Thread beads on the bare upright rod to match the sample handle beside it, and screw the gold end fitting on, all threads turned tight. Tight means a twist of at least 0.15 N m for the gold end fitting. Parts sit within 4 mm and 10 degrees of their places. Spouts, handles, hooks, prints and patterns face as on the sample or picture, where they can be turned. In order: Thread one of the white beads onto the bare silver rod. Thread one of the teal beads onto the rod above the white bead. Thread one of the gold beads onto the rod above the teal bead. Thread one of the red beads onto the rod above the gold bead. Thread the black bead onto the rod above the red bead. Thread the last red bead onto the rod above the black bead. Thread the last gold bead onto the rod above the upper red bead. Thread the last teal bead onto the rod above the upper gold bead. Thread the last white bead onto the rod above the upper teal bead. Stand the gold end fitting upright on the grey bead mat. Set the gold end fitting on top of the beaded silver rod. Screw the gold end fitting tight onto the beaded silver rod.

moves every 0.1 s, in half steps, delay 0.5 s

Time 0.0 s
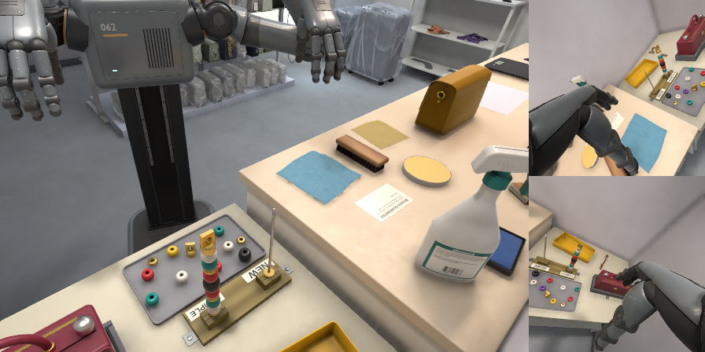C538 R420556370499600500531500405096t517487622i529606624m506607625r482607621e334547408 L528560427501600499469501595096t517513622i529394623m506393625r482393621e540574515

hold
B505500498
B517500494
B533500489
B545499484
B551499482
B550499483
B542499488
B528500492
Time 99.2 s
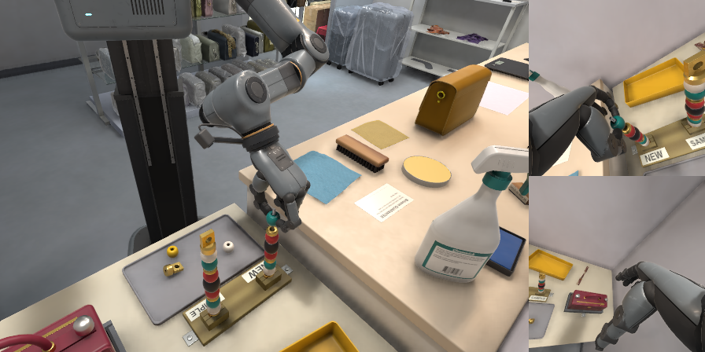C538 R419514340499600500524500403096t517487622i529606623m506607625r482607621e335505384 L511607354497600494424502565009t517472607i525437609m506455564r486457557e528565457

Lt501496499i500505498
Lt500499500i500502500
Lt500501500i500499500
Lt500501500i500499500
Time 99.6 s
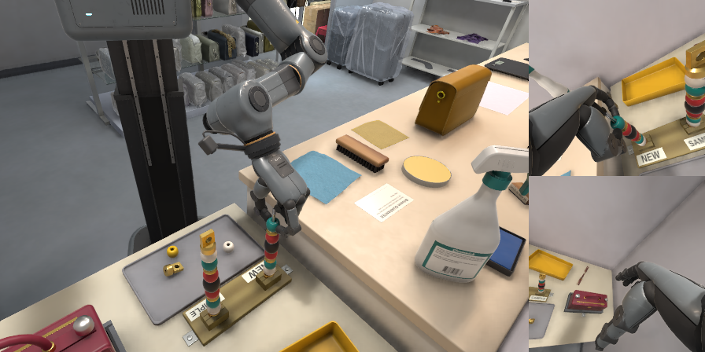C538 R419514340499600500524500403096t517487622i529606623m506607625r482607621e335505384 L511609354497600493424502565009t517472607i525437609m506455564r486457557e528566458

Lt500502500i500498500
Lt500503500i500498499
Lt500506501i501494500m500500502r500501502
Lt500505500m500501506r500501505
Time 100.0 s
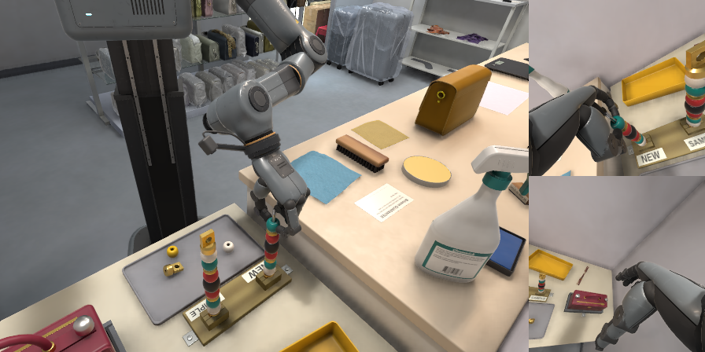C538 R419514340499600500524500403096t517487622i529606623m506607625r482607621e335505384 L511609354497600493424502565010t517472608i525437609m506455564r486457557e528566458

Lt500502499m500500506r500502506
Lt500500499m500500506r500502506
Li500499500m500500505r500501505
Lm500500504
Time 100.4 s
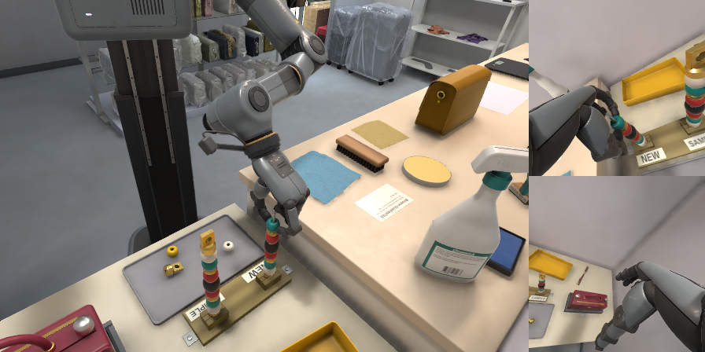C538 R419514340499600500524500403096t517487622i529606623m506607625r482607621e335505384 L511609354497600493424502565014t517475608i526434609m506455564r486457557e528566458

Lm500500503r500500502
L507498507
L514500515
L512514533e515494529
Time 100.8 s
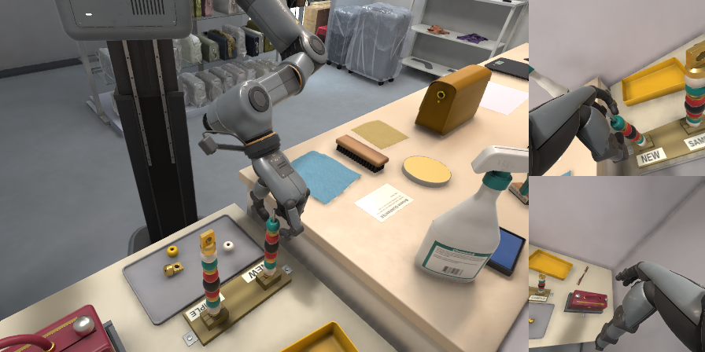C538 R419514340499600500524500403096t517487622i529606623m506607625r482607621e335505384 L511609354497600493424502565019t517479607i526429609m506456571r487460564e528566458

L503530547502500498500
L486550554
L469564555502500498500
L456570549503500496500
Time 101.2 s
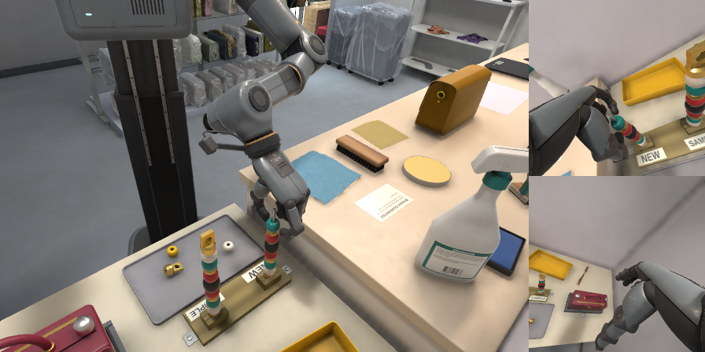C538 R419514340500600500524500403096t517487622i529606623m506607625r482607621e335505384 L512609355497600493424502565020t517479607i526429609m506456575r487460566e529566460

L450570539503500496500
L445572530503500496500e471528505
L441570523e468528496
L444564518502500498500e465528491
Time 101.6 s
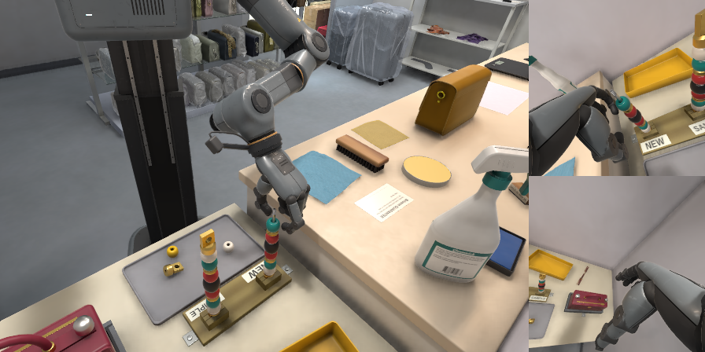C538 R419514340499600500524500403096t517487622i529606623m506607625r482607621e335505383 L511617365497600495424502565020t517479607i526429609m506456575r487460566e529568468

L449554513502500498500e465524489
L464536507500500498500e475516491
L479522504
L489510502
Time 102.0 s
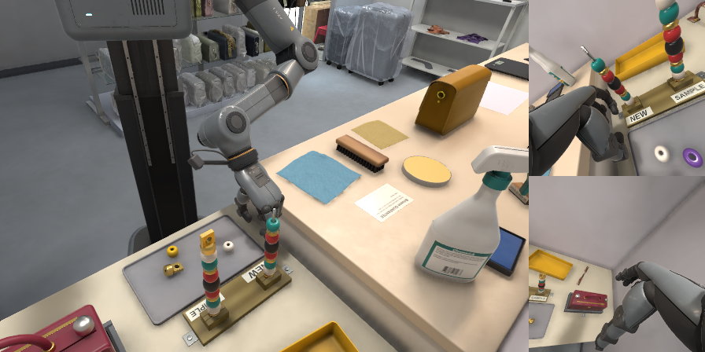C538 R419514340499600500524500403096t517487622i529606623m506607625r482607621e335505383 L500633373500600496424503565020t517479607i526429609m506456575r487460567e523574470

hold
L500500500
hold
hold
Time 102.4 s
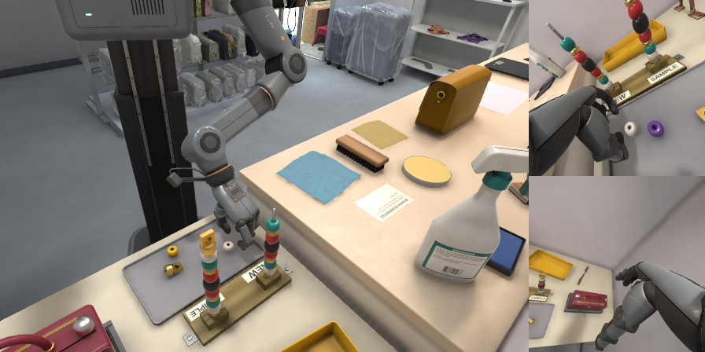C538 R419514340499600500524500403096t517487622i529606623m506607625r482607621e335505383 L490643375502600497424503565020t517479607i526429609m506456575r487460567e517578468

L499506496t500499500i500501499
L495514493502500498500t501497500i500504499m500500498r500500499
L495518493t500499500i500501500m500501500r500499500
L498520498t500498500i500502500m500500499r500500499
L498520500t500501500i500500501m500500501r500500501
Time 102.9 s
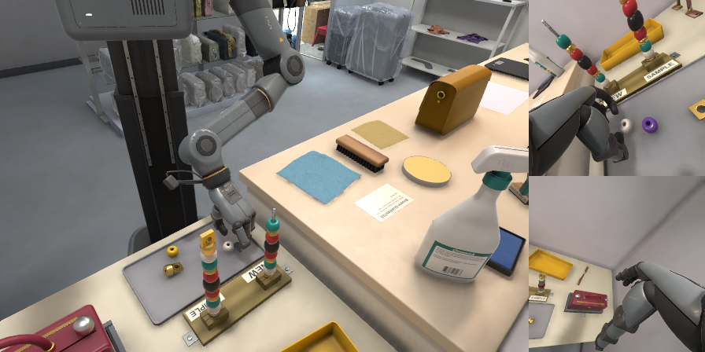C538 R419514340499600500524500403096t517487622i529606623m506607625r482607621e335505383 L489644375502600497424503565020t517479607i526429609m506456575r487460567e517578468

L500516502t500498500i500503500m500500499r500500499
L500508500t500500501i500499500m500500501r500500501
Li500499500
Lt500501500
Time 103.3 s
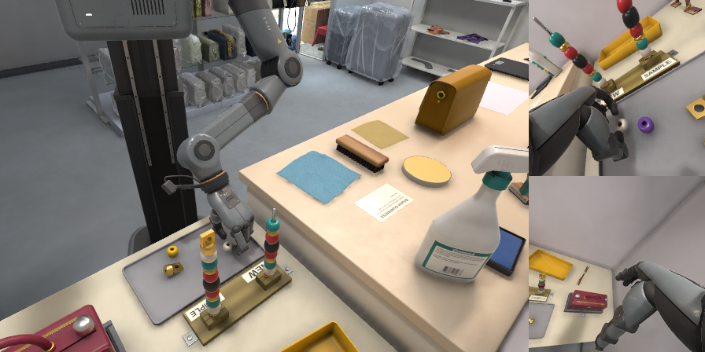C538 R419514340499600500524500403096t517487622i529606623m506607625r482607621e335505383 L489647374502600498424503565016t517477607i526431608m506457574r487460566e515579467

hold
Lt500497500i500503500
Lt500495500i500505500
hold
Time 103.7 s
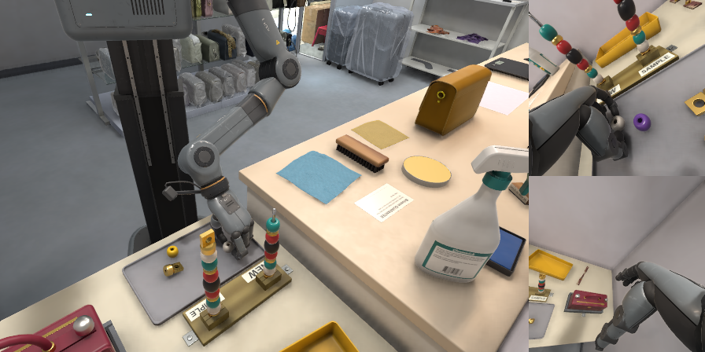C538 R419514340499600500524500403096t517487622i529606623m506607625r482607621e335505383 L489650374502600498424503565016t517476608i526431609m506456575r487460567e514579466

Li500505500
Lt500502500i500501500
Lt500500499i500502499m500500499r500500499
Lt501496498i500504498m500500497r500500497
Lt501495498i500504498
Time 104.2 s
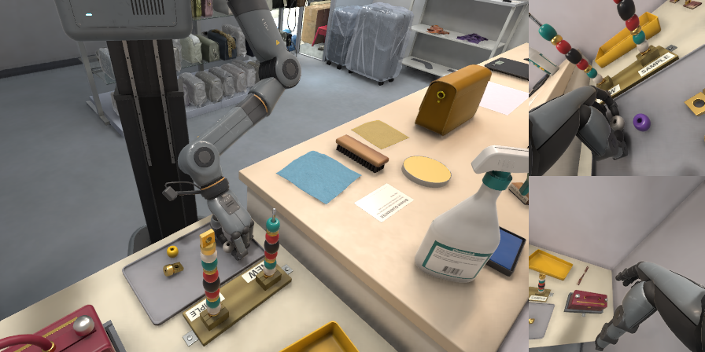C538 R419514340499600500524500403096t517487622i529606623m506607625r482607621e335505383 L489650374502600498424503565011t517473608i526435609m506456575r487460567e514579467

Lt501494498i500506498m500500497r500500497
Lm500500497r500500497
Lm500500497r500500497
Lm500500497r500500497
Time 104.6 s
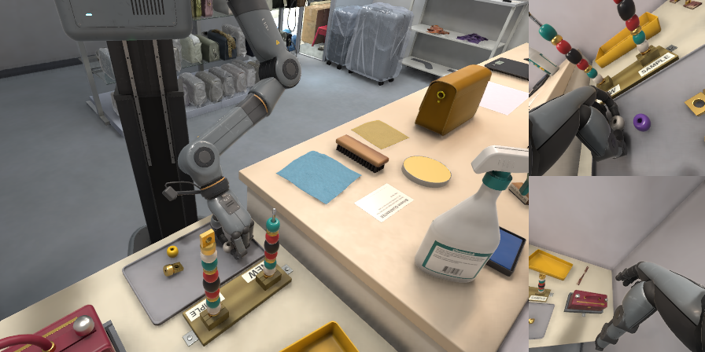C538 R419514340499600500524500403096t517487622i529606623m506607625r482607621e335505383 L489650374502600498424503565011t517474607i525436609m506456574r487460566e514579467

Lm500500497r500500497
hold
Lm500500497r500499498
hold
